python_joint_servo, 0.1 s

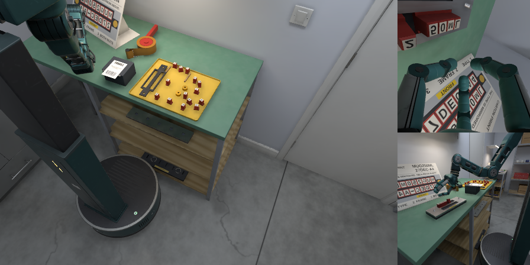R joints -42 24 92 11 -102 -14, 451 430 997, 36 76 -54, 34 43 84, 26, tips 0 -21 153, 18 10 153, -18 11 153. Torso joints 756. Base. Camera -354 -683 1836, 52 21 -82, 44 -90 5
arm.servo_j([-0.739, 0.423, 1.614, 0.195, -1.777, -0.239])
arm.gripper.move(0.026)
arm.move_thumb(0.000, -0.021, 0.153)
arm.move_index(0.018, 0.010, 0.153)
arm.move_middle(-0.018, 0.011, 0.153)
torso.move(0.756)
base.move(0.000, 0.000, 0.000)

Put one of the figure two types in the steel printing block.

arm.servo_j([-0.701, 0.437, 1.607, 0.129, -1.762, -0.697])
arm.move_index(0.019, 0.010, 0.153)
arm.move_middle(-0.019, 0.011, 0.153)
